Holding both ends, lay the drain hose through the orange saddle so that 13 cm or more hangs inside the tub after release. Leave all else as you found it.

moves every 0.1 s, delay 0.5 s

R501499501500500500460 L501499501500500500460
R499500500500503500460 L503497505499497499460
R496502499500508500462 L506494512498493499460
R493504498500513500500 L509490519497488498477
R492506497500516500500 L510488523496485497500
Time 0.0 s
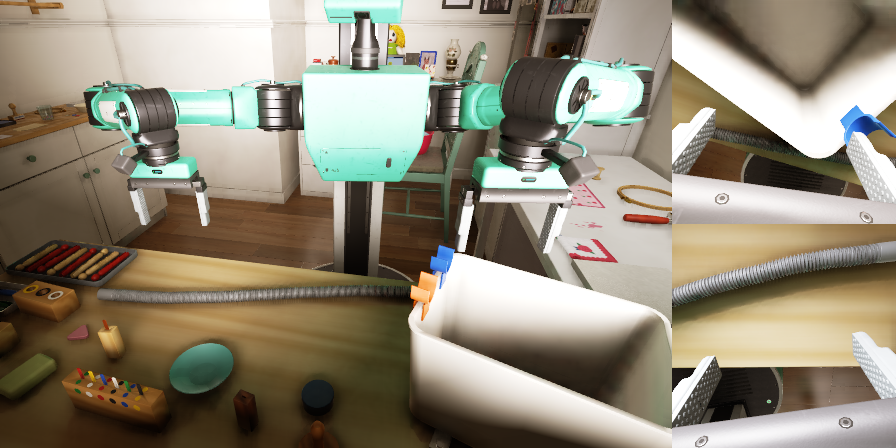C529 R418588414500600499400500503110e360545487 L558571366500600500400500503110e626528429

R491507496500518500500 L511487525496484496500
R490506496500518501500 L511488525497484496500
R490506496500518501500 L511491523497484497500
R491506497500517500500 L511494521496485497500e511491511
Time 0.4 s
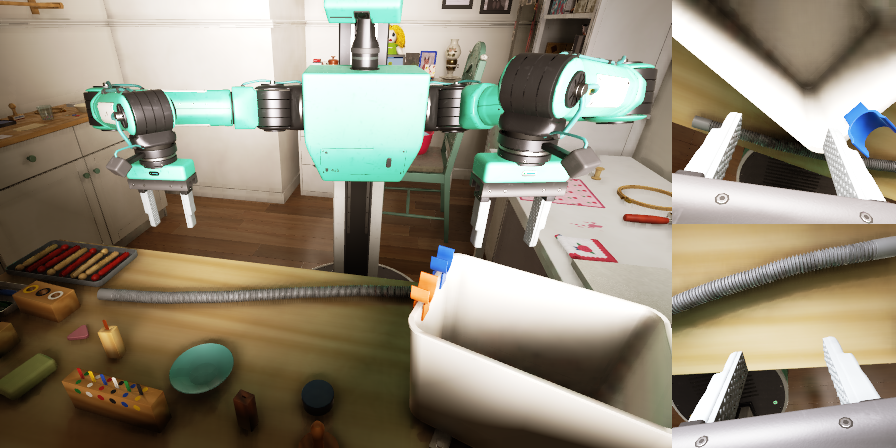C529 R416589413500600499401500513064e360546488 L560569370502600497400502493064e629526432

R491506497500517500500 L511499520496485497500
R491506496499517500500 L511503519497484497500
R491507496499518500500 L511509517497484496500
R491507496500518500500 L510512515496484496500
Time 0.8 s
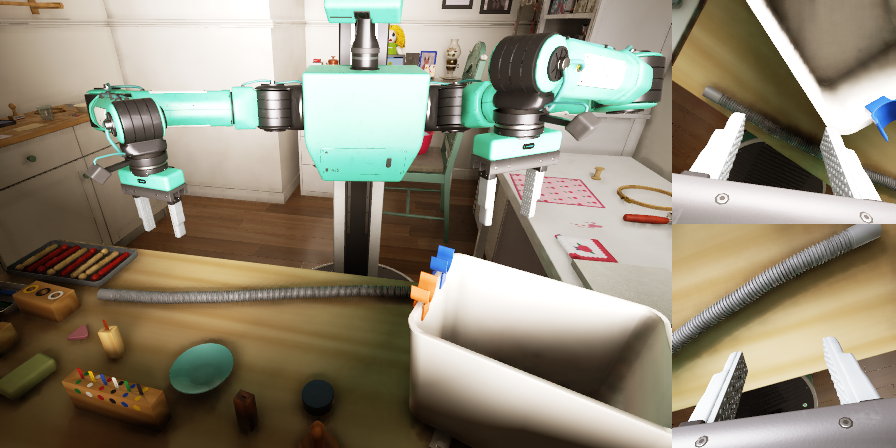C529 R412593411500600500408500540064e360547488 L564564380508599493405506468064e636523437

R491506496500517500500 L510517513496484497500
R491506496500517501500 L510522511497484497500
R490506496500518501500 L510525510497484497500e503505501
R490506496500518500500e500500500 L510526510496484496500
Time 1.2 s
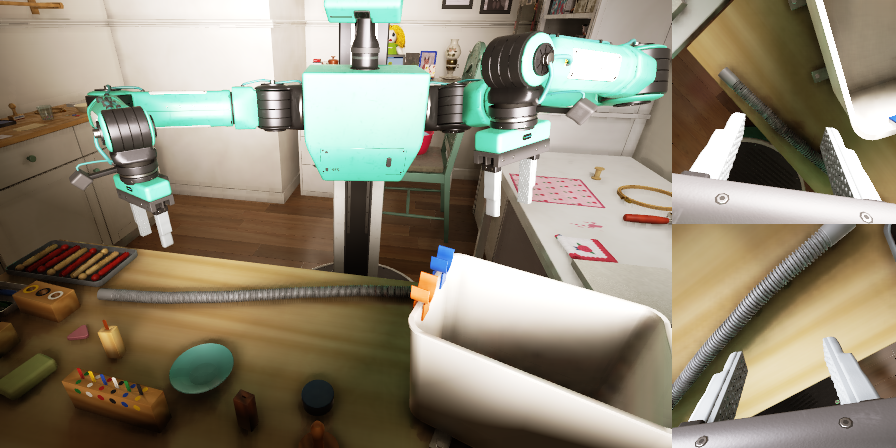C529 R407596409500600499422501562064e359548490 L569566388516598490416508447064e640521441

R491506497500518500500e500498500 L510526510496484496500
R491506497500517500500 L510526509496485497500
R491506496500517500500 L510528509496485497500
R490506496500518500500 L510527510496484497500
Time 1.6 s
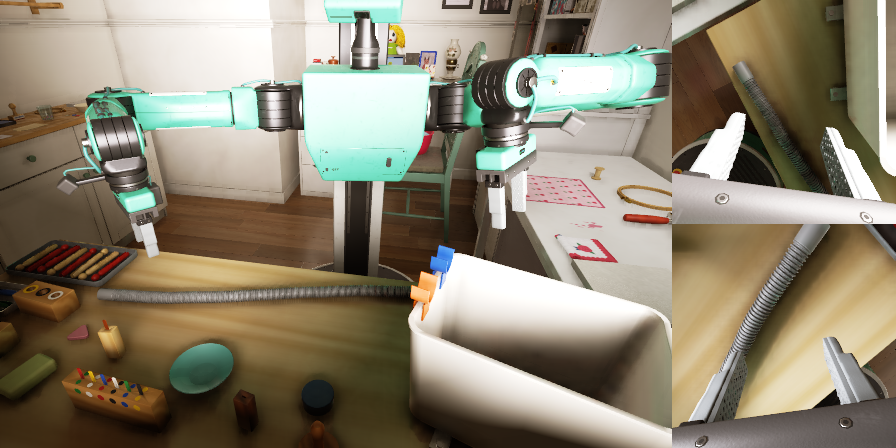C529 R403599407499600500441500581064e359549490 L573575393523597489432508427064e642523442

R491506496500518501500 L510527510496484496500
R491507497500518501500 L510526510496484496500
R491507497500517500500 L509527510497484497500
R491506496499516500500 L509526510496485497500
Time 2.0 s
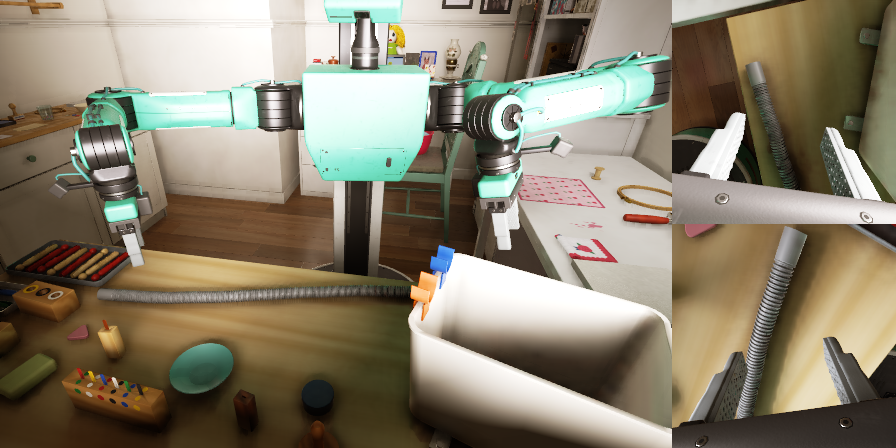C529 R399602405500600500465500594064e359549490 L577587396531595490451506413064e644526442

R492504496499515500500 L508522509497487497500e499508497
R494503498500512500500 L507518507497489498500e497504497
R496502499500508500500 L505511505498493499500e498504498
L502504503
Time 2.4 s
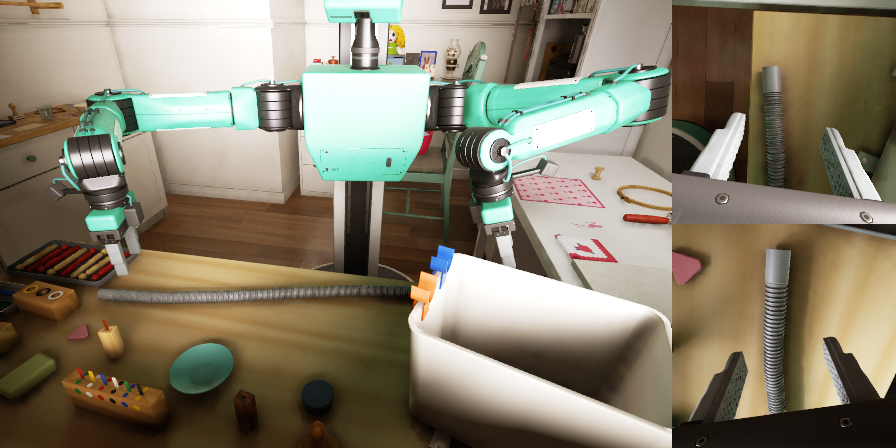C529 R394606404500600501491499600064e359550490 L581599400538592493474503403064e644531441

R500499501
L501499501500500500500
hold
hold
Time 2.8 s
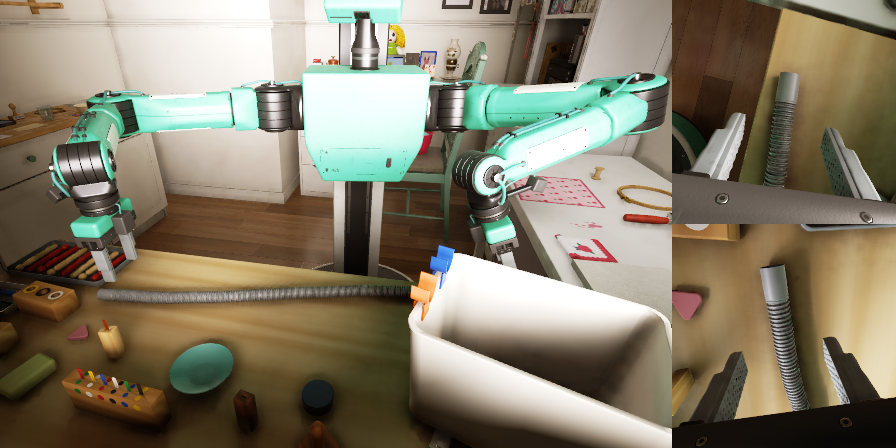C529 R391608402500600500509500600064e359550490 L583607403542591496490500400064e644534440

hold
R502498502 L501499501
hold
R501498501
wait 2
R494511501 L505511499
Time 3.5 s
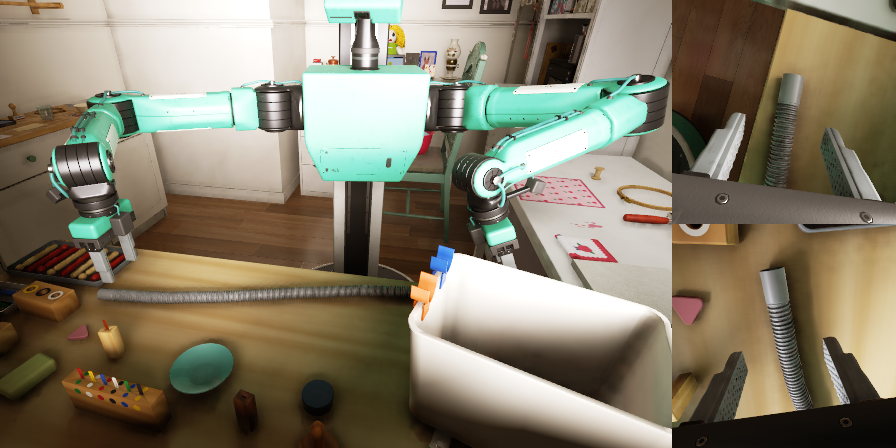C529 R391608402500600500509500600064e359550490 L584607403542591496491500400064e644534440

R488523501500499500500 L508524498500501500500
R488530500 L509531498
R492530500 L509531498500501500500
R496526501e501502495 L508526499
R499520501 L505520500
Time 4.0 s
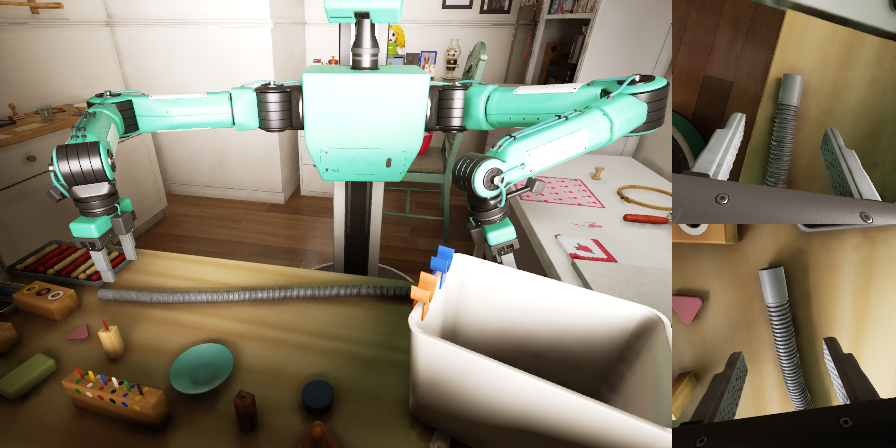C529 R391608402500600500509500600064e359551491 L584607403542591496491500400064e644535440

R501510501 L503511501
R501503501
hold
hold
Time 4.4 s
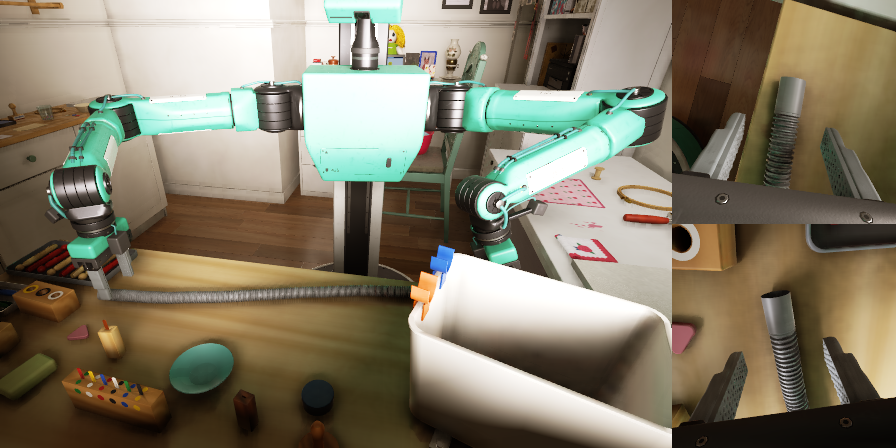C529 R386621402500600500508500600064e359553491 L588621402542590496490501401064e645542440

R501499501500500500460 L500500501500501500460
R500499501500500500460 L500500501500501500460
R500498501500500501460 L501499501500500500460
R501498501500500501461 L501499501500499500461
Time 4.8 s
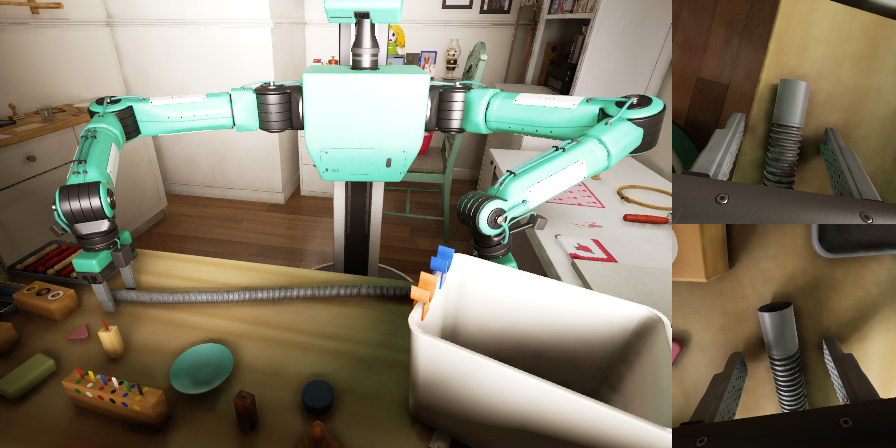C529 R386626402500600500508500600064e359553490 L589625402542590496489500401064e645543440

hold
hold
R501497501 L500497500
R501486501500499500500 L500483500e500490501
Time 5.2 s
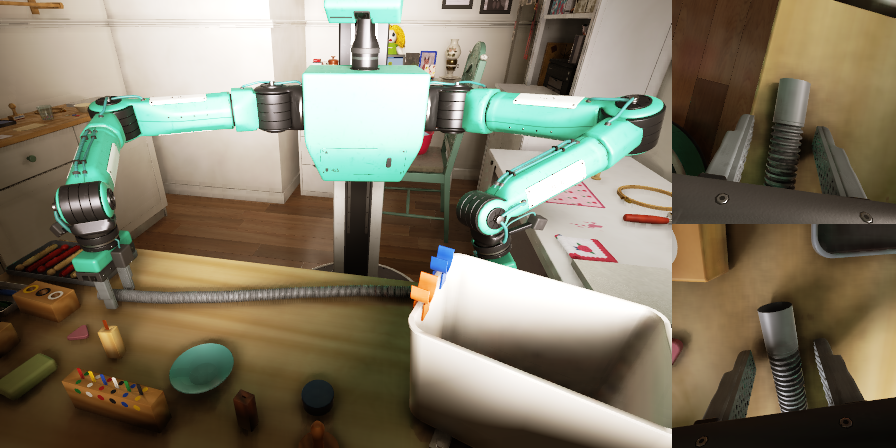C529 R386626402500600500508500600028e359553490 L588625402542590495489500401028e645543440

R502474501 L499467501499499501500e501481504
R502464501500499500500 L498454501499498501500
R503459501500498500500 L499448501500498500500
R503457501500498500500 L499446501501497499500
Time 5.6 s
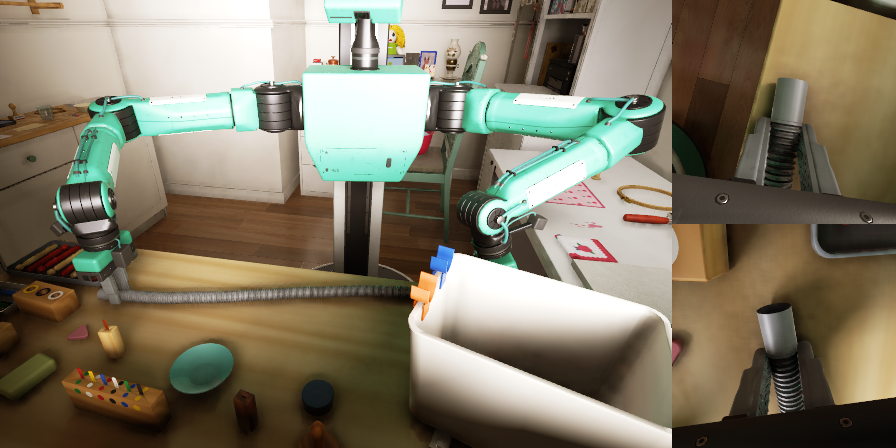C529 R386626402499600500508500600022e359553490 L589625402543590496489501401023e645543440

R503457501500498500500 L499445501e498474505
R502457501 L499445500500498500500e494462507
R502456501500498500500 L499444500500497500500e491451511
R502457501500498500500 L499446501500497500500e489451513
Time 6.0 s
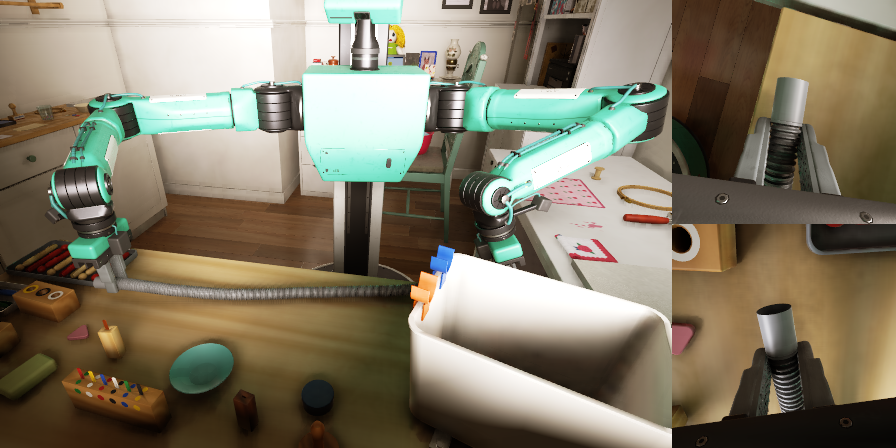C529 R387614402500600500507500600022e359551492 L588610402542591496491499400023e647535443

R503458501 L498446500500498500500e488458513
R503457503 L497446493e485461511
R502460507500501500500 L496449485500501500500e481466507
R501466511500504500500 L494457473500504500500e479478497
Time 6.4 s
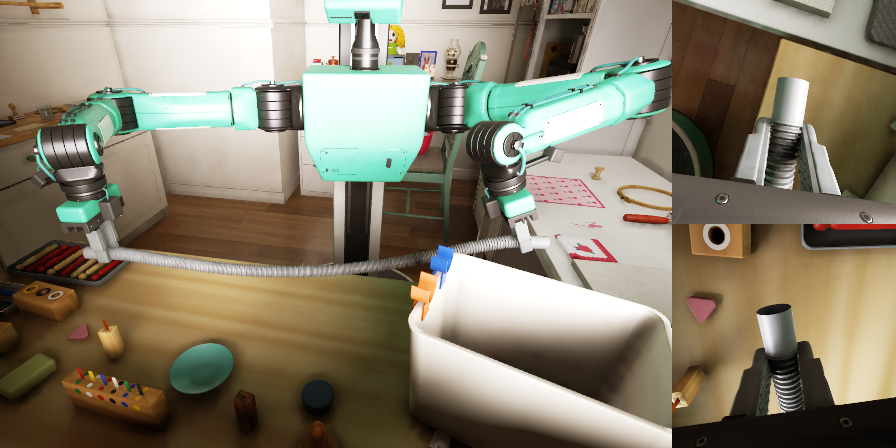C529 R388595402500600500504500600022e359547491 L587586402542591498494500400023e645519447

R501472515500507500500 L493467462500506500500e476489488
R500481517500509500500 L491479453500509501500e474496481
R500489519501510500500 L490488449500511501500e472502478
R502492520501511500500 L490493447499511501500e471506476
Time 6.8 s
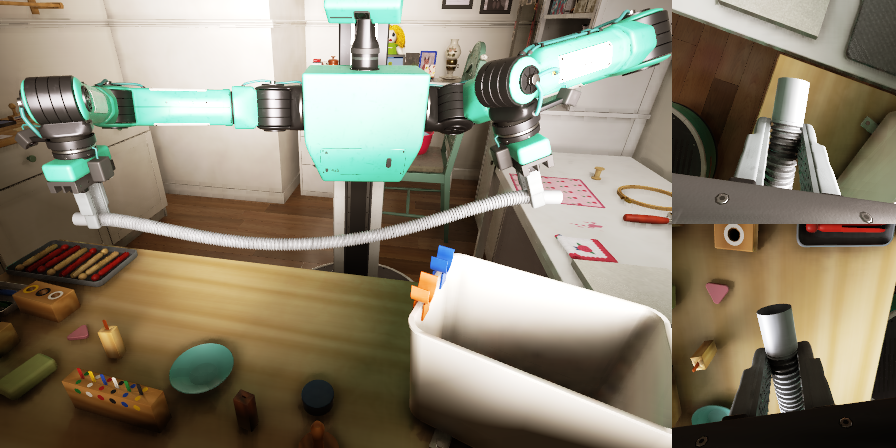C529 R389577403500600500503500600022e359544490 L585563400542591499497500400023e639501452

R505492519500511501500 L491495446499511501500e469508475
R507492518500511500500 L491496447499511501500e467509476
R511492518500511500500 L490496446499512501500e463511475
R514493517500511500500 L490495446499512501500e460513475
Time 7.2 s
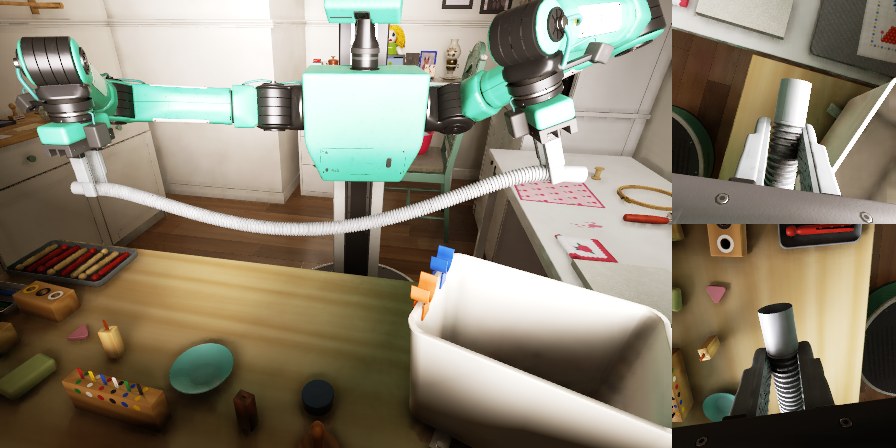C529 R388567409500600500514500599022e358543494 L581550382541591495486501401023e628498445

R516493516500510500500 L491495446499511501500e456516475
R517493515501510500500 L491496447499511501500e451519476
R517493513501510500500 L491496451499510501500e445522477
R516494512500508500500 L492496459499509500500e443525480
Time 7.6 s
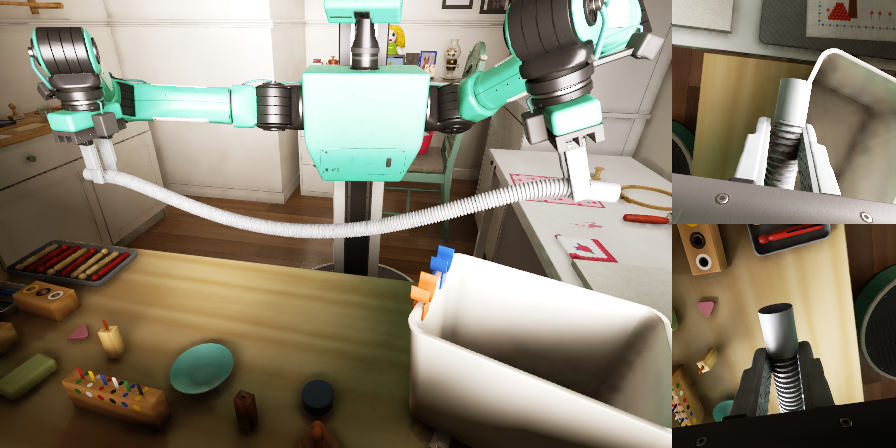C529 R391564417500600500530500595022e357543498 L577548359538592489470501404023e614502435

R512495510500506500500 L494497469499507500500
R507497506 L498499484499504500500
R503498502500501500500
R502498501
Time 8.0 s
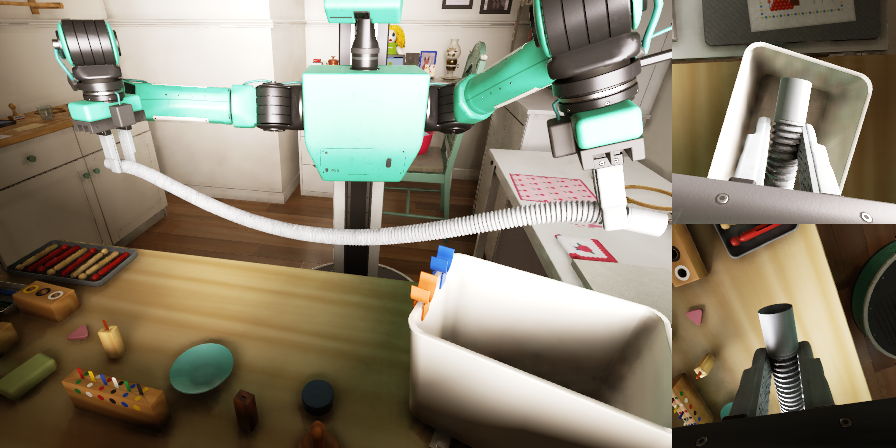C529 R397562423500600500545500589022e357543499 L572545336534593484455501410023e593509426

hold
hold
hold
L501501503
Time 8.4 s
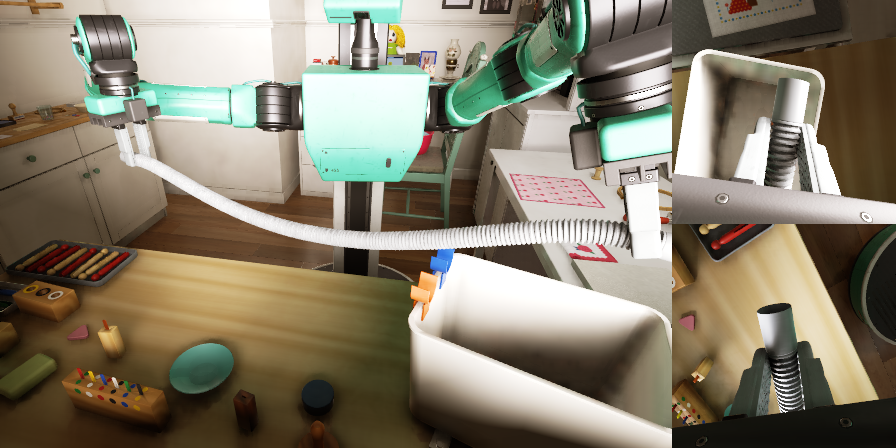C529 R401561426500600500551500586022e357542500 L569544324532593481448500414023e579515422

hold
hold
hold
hold
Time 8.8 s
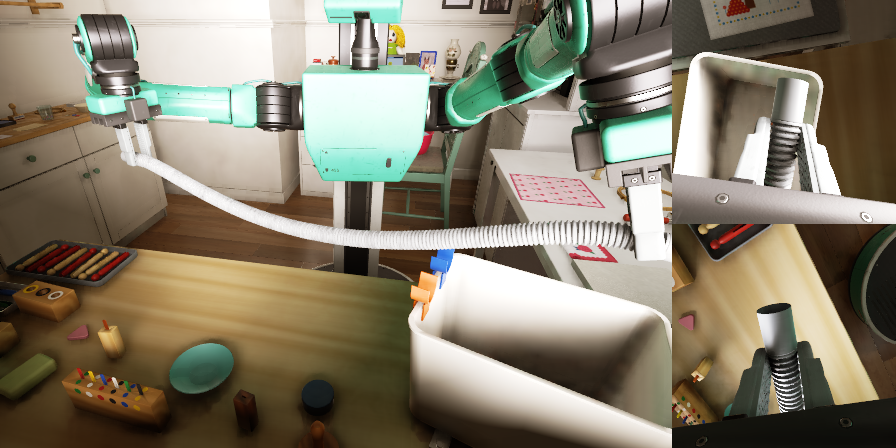C529 R401560426500600500552500586022e357542500 L569544324532593481448500414023e579515422

hold
R502513501 L502513503500500501500
R502528500 L502526502501500502500
R502535499 L503533502502500503500
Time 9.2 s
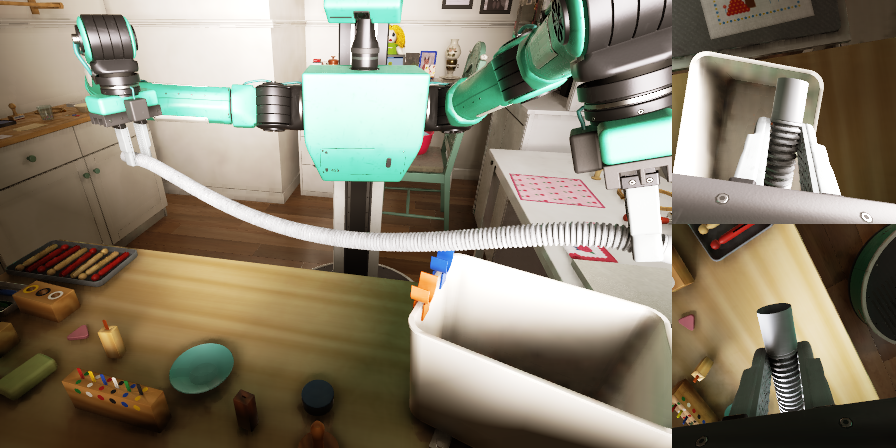C529 R401560426500600500552500586022e357542500 L569545324532593481448500414023e580515422

R501536498 L502533502502500504500
R500537497500499500500 L502533502502500504500
R499537496500498500500 L502533503503500505500
R499536495 L501533503503500505500
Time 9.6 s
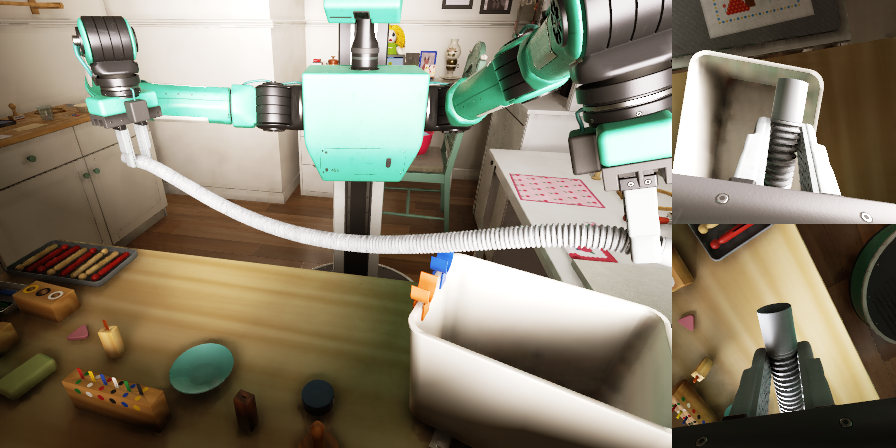C529 R401565426500600500552500586022e357544501 L569549325532593481448500414023e584517421

R500536494499499500500 L502534504503499505500e508515498
R502536494 L502535507503498505500
R505535494499499500500 L503534509503498506500
R508535493500499500500 L505536511503496507500
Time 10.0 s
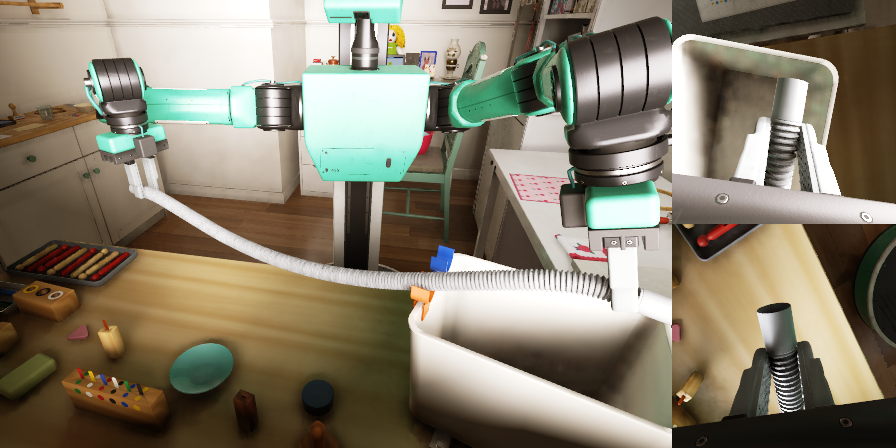C529 R401581424499600501551500586022e356547503 L570563325527595484448500414023e590523420

R510534493500499500500 L505536512503496507500
R513533492 L504536512503496507500
R516531491e504501480 L502536510503496506500e509519499
R519529489e506500476 L502536507503497505500e503519498
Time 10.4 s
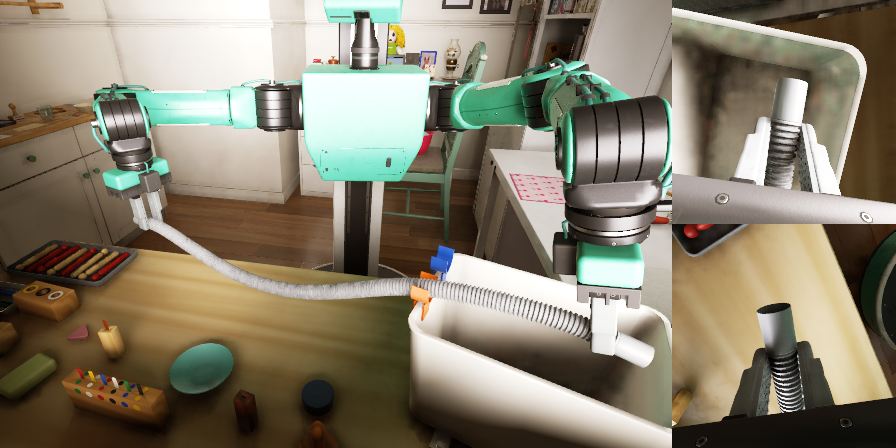C529 R401598422500600500549500587022e356550503 L570579326520597489450500413023e596529419

R521525488 L501536505502499505500e502519498
R520521490 L501530504502499504500e500519498
R516514493 L501522503501499503500
R509507497 L500511502
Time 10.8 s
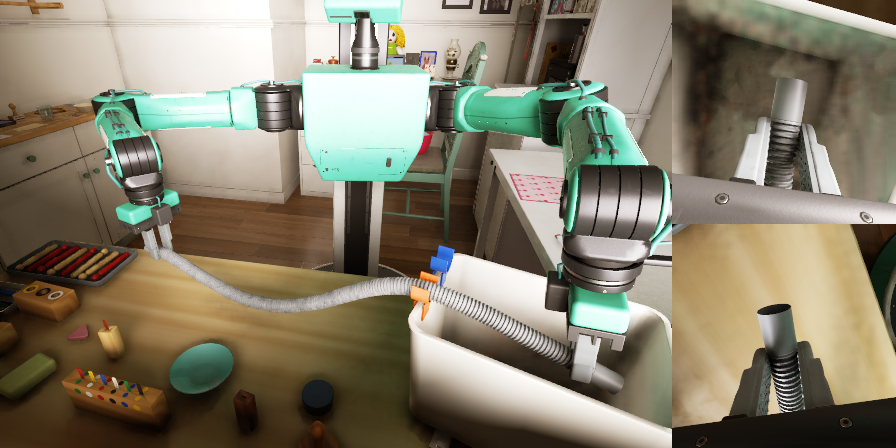C529 R406613418500600501548499588022e357551496 L572595331510599495455500411023e604537419

hold
hold
L501498501
hold
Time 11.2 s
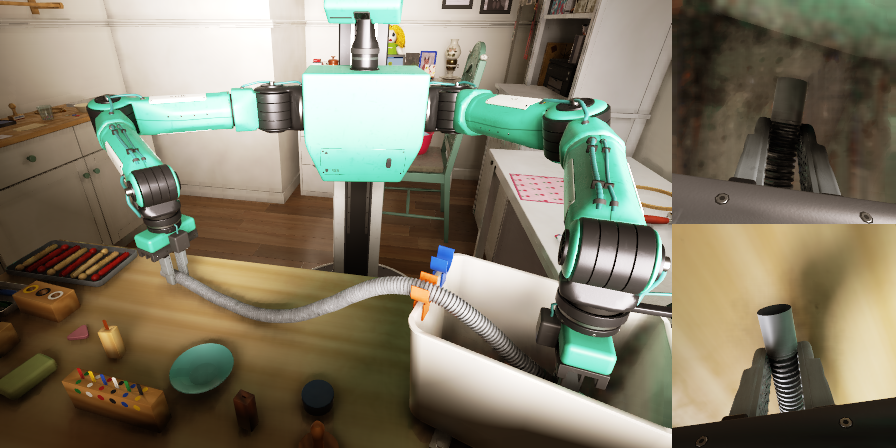C529 R414624413500600501548500588022e360553487 L572609332504600499457500410023e606544419

hold
L501498501
L501498500
hold
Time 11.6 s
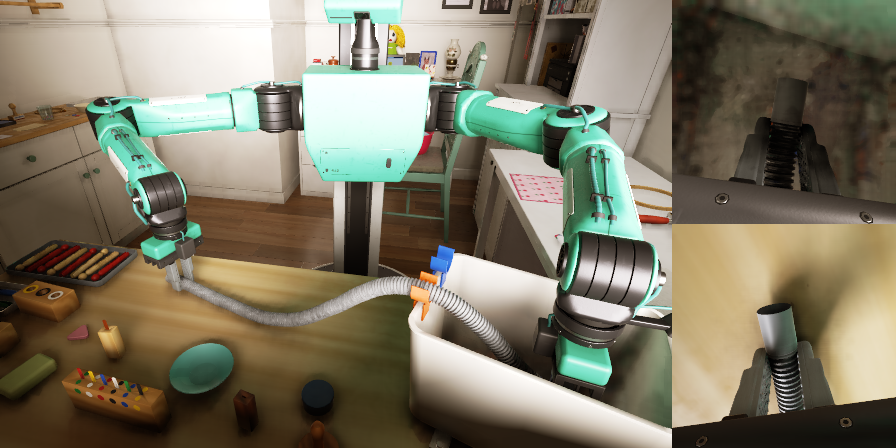C529 R415625413500600500548500588022e360553486 L572611332503600498458500409023e606544419

hold
hold
R501499501500500500532 L501499501500500500540
L501499501500500500540
L500499501500500500540
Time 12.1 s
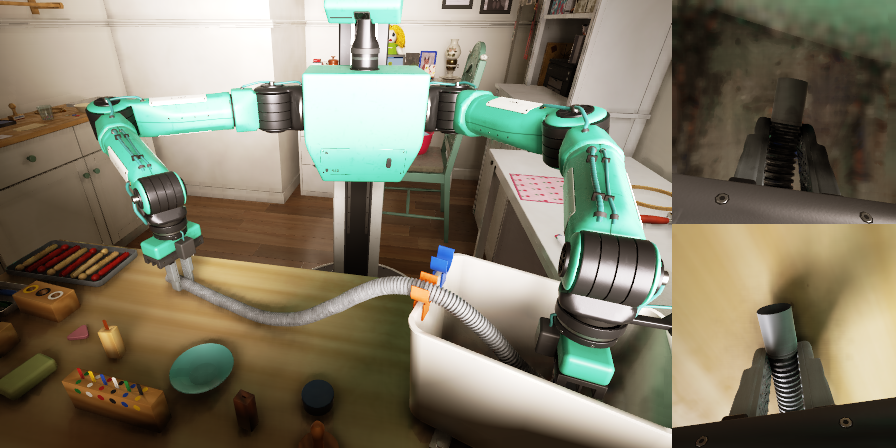C529 R415625413500600500548500588022e360553486 L572611332503600498458500409023e606544419

L501499501500500500535
L501499502
hold
hold
hold
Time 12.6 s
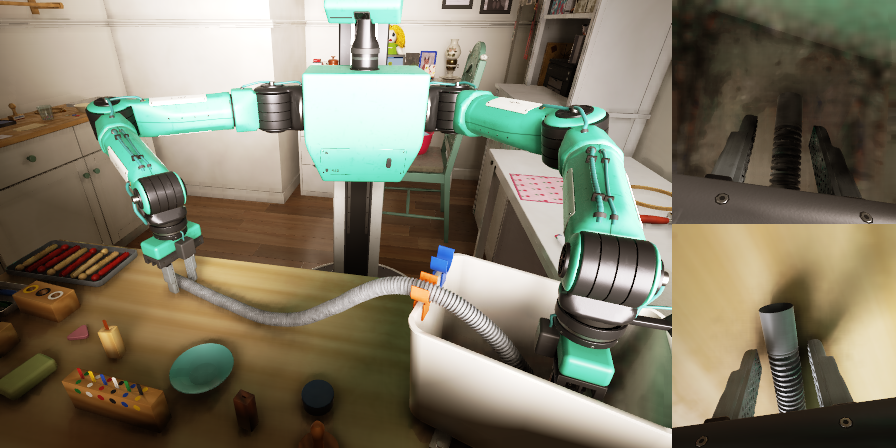C529 R415625413500600500548500588054e360553486 L572611332503600498458500409063e606544419

R501495501 L500492501
R501487501 L499479502
R500479501 L498465503500501500500
R500475501 L497457504
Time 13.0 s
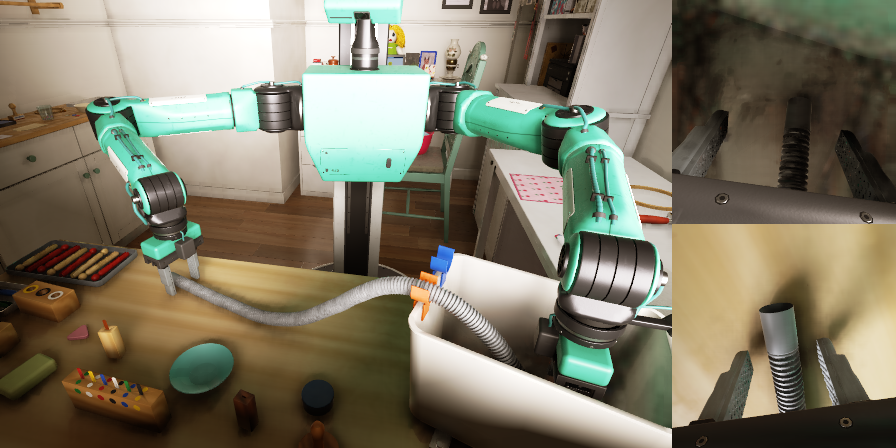C529 R415625413500600500548500588054e360553486 L572611332503600499458500409090e606544419

R501473501 L496453503500501501500e493478501
R501472501 L496452503e491477501
R501472501 L494452505500502501500e491478502
R500472501 L489454509501503501500
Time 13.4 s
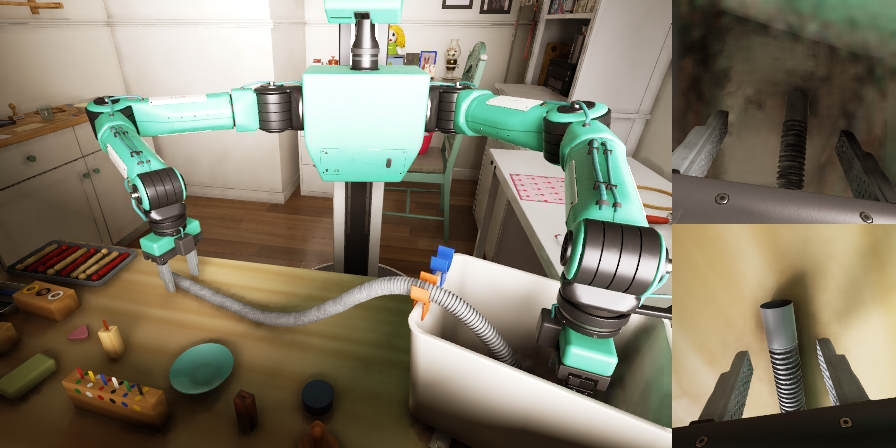C529 R415621413500600500548500588054e360552487 L571603332503600499457500410090e606540419

R500473501 L484458512501503501500
R501476501 L480465515501504501500
R501480501 L480472515501504501500
R501484500 L482478514500504501500
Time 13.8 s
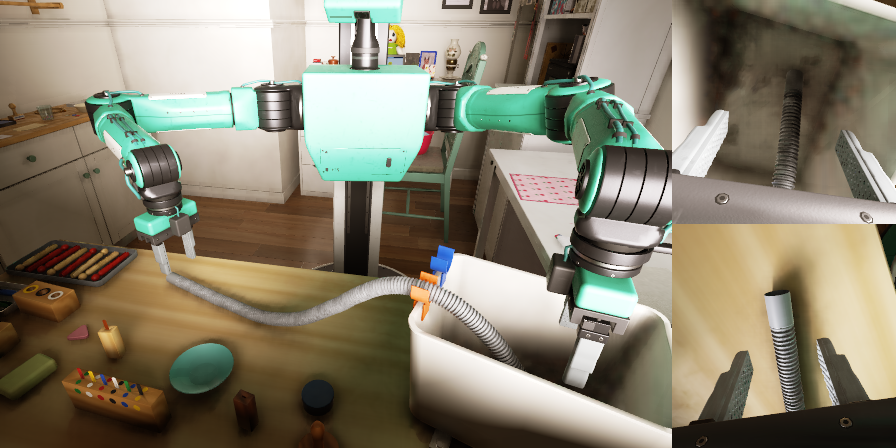C529 R415609413500600500548500588054e360549488 L569582334502600498455500411090e605530421

R501489500 L488485510500503501500
L496493505
hold
hold
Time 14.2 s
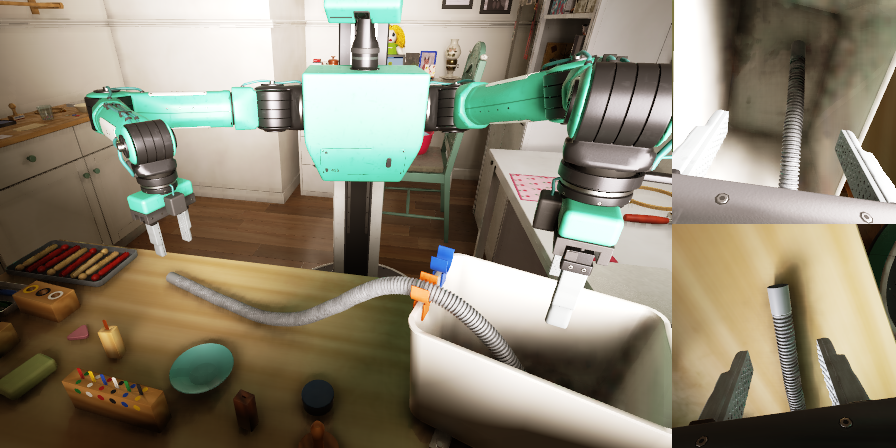C529 R415599413500600500548500588054e360547488 L560567339501600500450500413090e603523422

hold
hold
hold
hold
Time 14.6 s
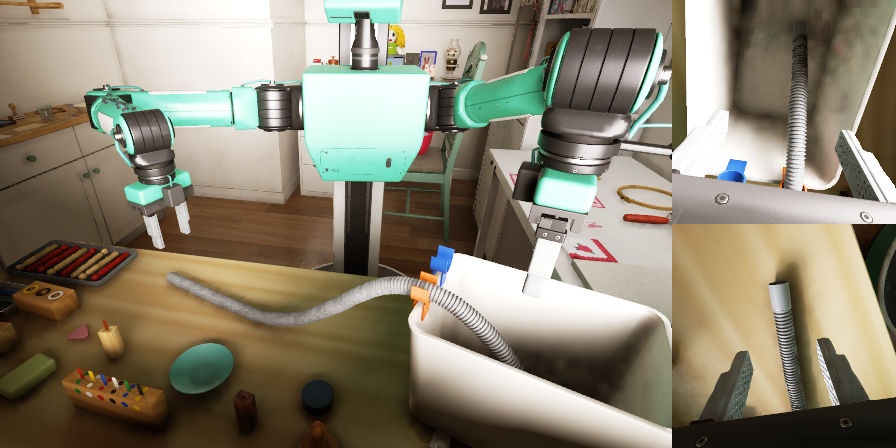C529 R415597412500600500548500588054e360547488 L557563341500600500448500415090e602521423

hold
hold
hold
hold
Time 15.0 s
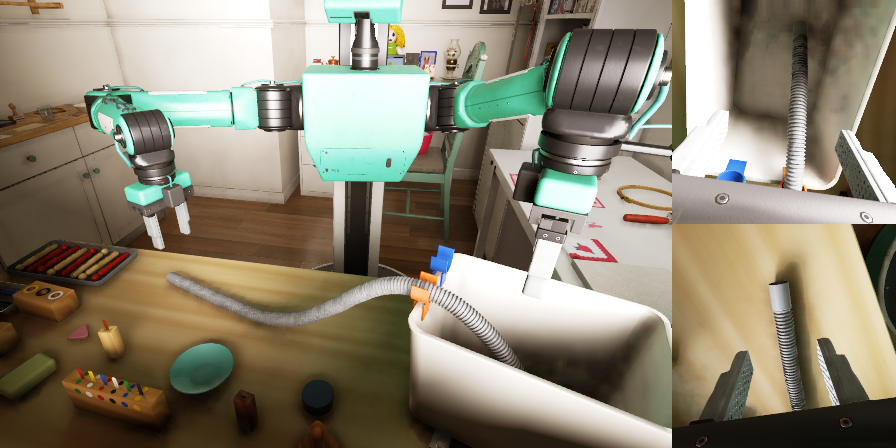C529 R415597412500600500548500588054e360547488 L557563341500600500448500415090e602521423

hold
hold
hold
hold
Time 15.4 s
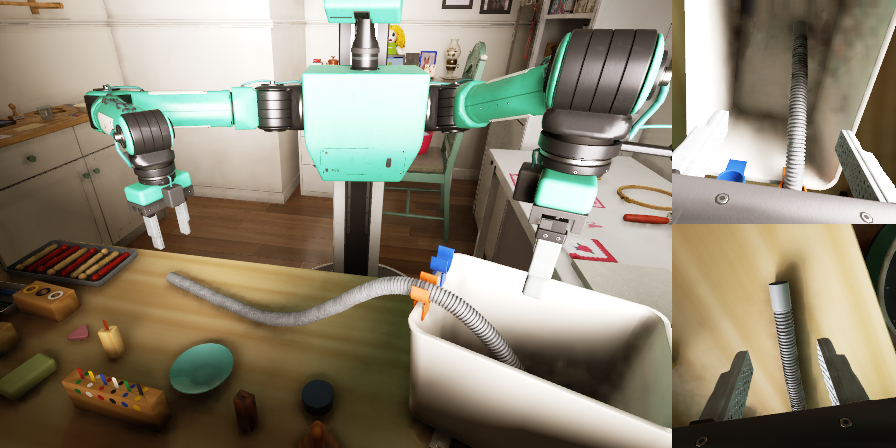C529 R415597412500600500548500588054e360547488 L557563341500600500448500415090e602521423

done
